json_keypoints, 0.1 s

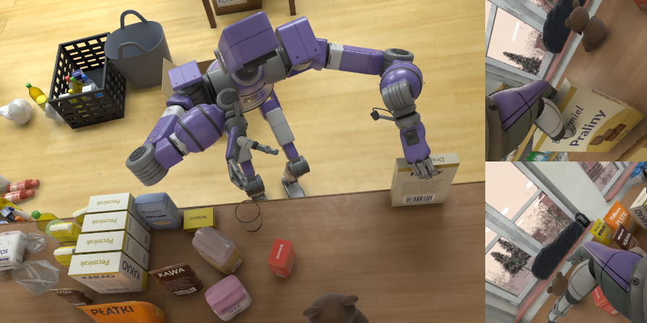R 503 -95 372, 86 48 -16, 47 -88 -9, 96, tips 15 -12 123, 21 106 124, 4 106 125, -13 107 122. L 600 337 196, 29 35 -89, -89 44 -12, 32, tips 15 -24 124, 21 -71 126, 4 -71 125, -13 -71 121. Camera 1094 -155 1303, -56 2 -83, 33 92 -20
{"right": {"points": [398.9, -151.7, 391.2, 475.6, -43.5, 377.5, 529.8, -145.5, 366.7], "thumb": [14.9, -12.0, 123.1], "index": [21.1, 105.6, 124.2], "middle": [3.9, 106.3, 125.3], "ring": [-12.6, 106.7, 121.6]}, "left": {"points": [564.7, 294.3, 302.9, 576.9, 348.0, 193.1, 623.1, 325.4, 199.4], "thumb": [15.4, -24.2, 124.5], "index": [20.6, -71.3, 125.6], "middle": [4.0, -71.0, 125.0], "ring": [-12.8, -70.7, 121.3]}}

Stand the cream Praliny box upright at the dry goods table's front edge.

{"right": {"points": [399.1, -151.5, 391.3, 475.7, -43.3, 377.6, 529.9, -145.3, 366.8]}, "left": {"points": [564.9, 294.2, 301.2, 575.6, 348.4, 191.3, 623.9, 324.8, 197.6], "thumb": [15.4, -22.7, 124.5], "index": [20.5, -72.7, 125.6], "middle": [4.1, -71.7, 124.8], "ring": [-12.7, -72.0, 121.2]}}
